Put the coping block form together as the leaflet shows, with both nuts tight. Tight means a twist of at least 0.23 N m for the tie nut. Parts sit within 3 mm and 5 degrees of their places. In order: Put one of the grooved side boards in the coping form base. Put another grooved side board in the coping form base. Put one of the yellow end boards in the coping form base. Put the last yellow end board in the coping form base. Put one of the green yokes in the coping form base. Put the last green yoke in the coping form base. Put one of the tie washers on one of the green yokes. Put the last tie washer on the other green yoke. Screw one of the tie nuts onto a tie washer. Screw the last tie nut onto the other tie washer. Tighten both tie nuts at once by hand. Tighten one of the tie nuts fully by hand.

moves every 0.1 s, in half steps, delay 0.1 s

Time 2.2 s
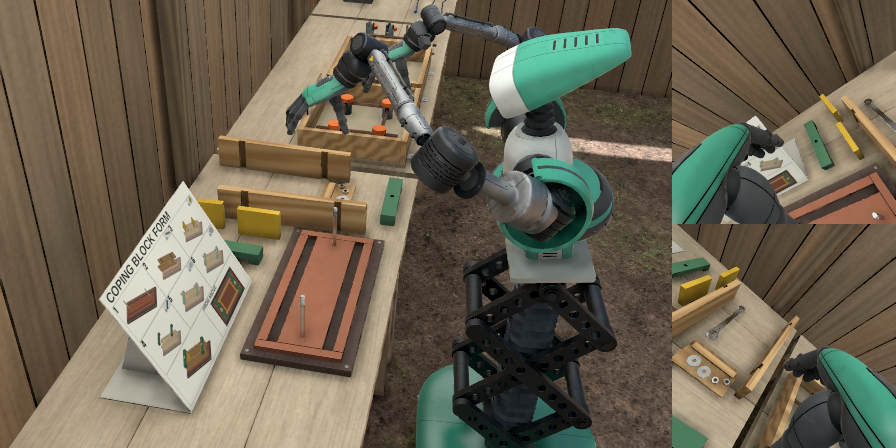C534 R538708725500600500401500512096t515488623i521606624m504606625r487607622l472604602e637688751 L493691629500600501599500488096t515512623i521394624m504394625r487393622l472396602e551665550

hold
L501498498
hold
hold
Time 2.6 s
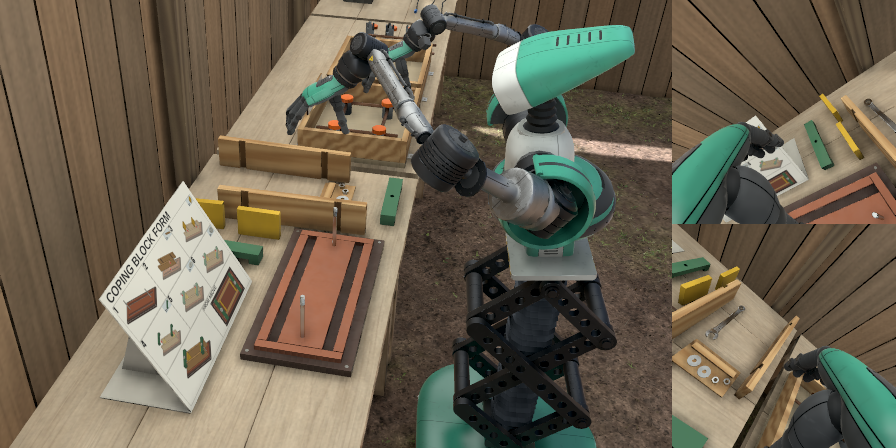C534 R538708725500600500401500512096t515488623i521606624m504606625r487607622l472604602e638686751 L493691629500600501599500488096t515512623i521394624m504394625r487393622l472396602e551664550

hold
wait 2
R496498502499498502500
R485498510499494502500e484514507
R470498515501490503500e463536515
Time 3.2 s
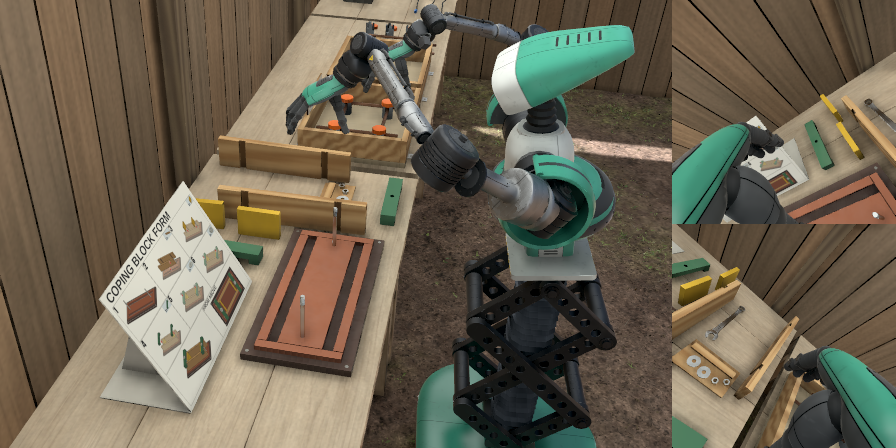C534 R537708725499600499401499511096t515488623i521606624m504606625r487607622l472604602e638687751 L493691629500600501599500488096t515512623i521394624m504394625r487393622l472396602e551664550

R455500520501488503500e445550518
R445508521501484503500e431558517
R440514518502482501500
R439518512502482501500
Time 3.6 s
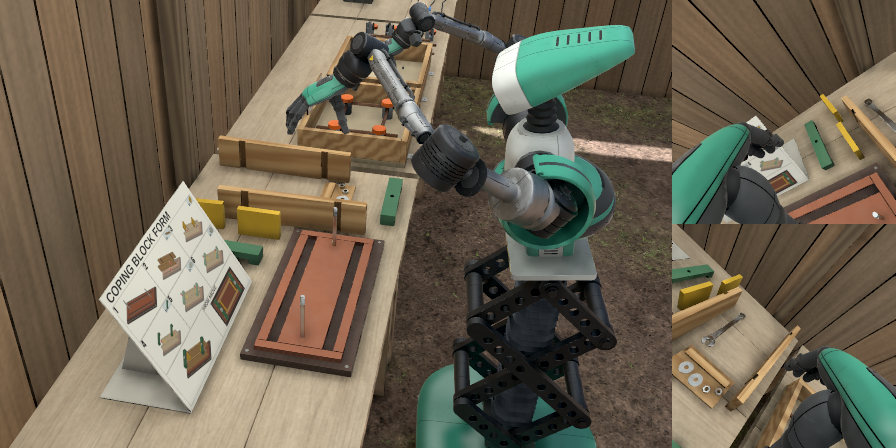C534 R527709730498600499400498500096t515488623i521606624m504606625r487607622l472604602e623700754 L493691629500600501599500488096t515512623i521394624m504394625r487393622l472396602e551664550

R441524504501482498500
R445524498501484498500
R457520493501488498500
R473514495501492498500
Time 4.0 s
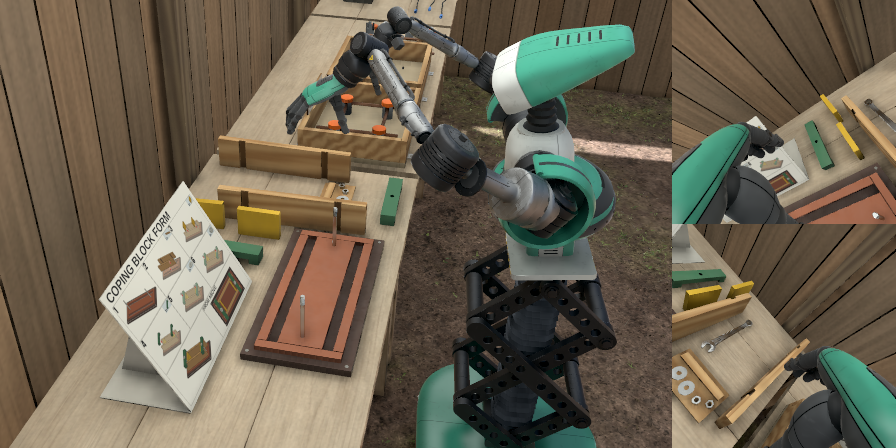C534 R515714731499600499401499488096t515488623i521606624m504606625r487607622l472604602e608710753 L493691629500600501599500488096t515512623i521394624m504394625r487393622l472396602e551664550

R488506497503496499500
R497500498502498501500
R501498498
hold
